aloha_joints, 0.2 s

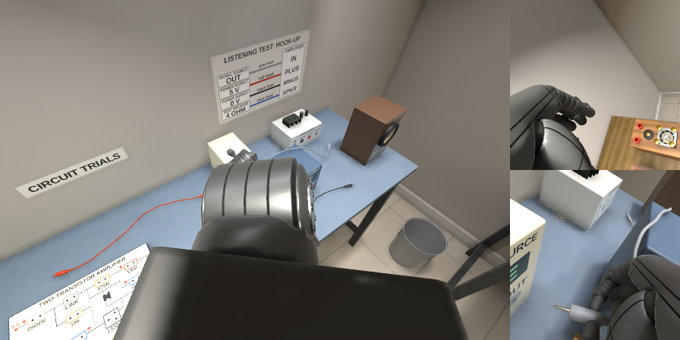R joints -15 17 57 79 -12 -68 93, 128 -678 885, 20 -17 -97, -73 -68 -4, 1, tips 14 28 90, 18 47 91, 5 38 52, -9 36 47, -18 35 42. L joints 20 131 2 101 128 -68 10, 400 403 1504, 0 0 -100, -100 0 0, 81, tips 13 10 103, 18 -89 104, 3 -90 105, -11 -90 102, -24 -88 86. Torso joints 928. Base. Head -83 48. Camera 60 -78 1596, 8 -66 -75, -99 -12 0
[0.357, 2.292, 0.028, 1.757, 2.239, -1.185, 0.170, 1.00, 0.013, 0.010, 0.103, 0.018, -0.089, 0.104, 0.003, -0.090, 0.105, -0.011, -0.090, 0.102, -0.024, -0.088, 0.086, -0.264, 0.301, 0.993, 1.373, -0.217, -1.188, 1.626, 0.02, 0.014, 0.028, 0.090, 0.018, 0.047, 0.091, 0.005, 0.038, 0.052, -0.009, 0.036, 0.047, -0.018, 0.035, 0.042, 0.928, 0.000, 0.000, 0.000, -1.449, 0.846]

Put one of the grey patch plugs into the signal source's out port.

[0.357, 2.293, 0.029, 1.756, 2.239, -1.185, 0.170, 1.00, 0.013, 0.010, 0.103, 0.018, -0.089, 0.104, 0.003, -0.090, 0.105, -0.011, -0.090, 0.102, -0.024, -0.088, 0.086, -0.228, 0.301, 0.995, 1.321, -0.271, -1.152, 1.700, 0.00, 0.016, 0.040, 0.084, 0.018, 0.036, 0.085, 0.005, 0.037, 0.053, -0.009, 0.036, 0.047, -0.018, 0.035, 0.043, 0.928, 0.000, 0.000, 0.000, -1.449, 0.846]
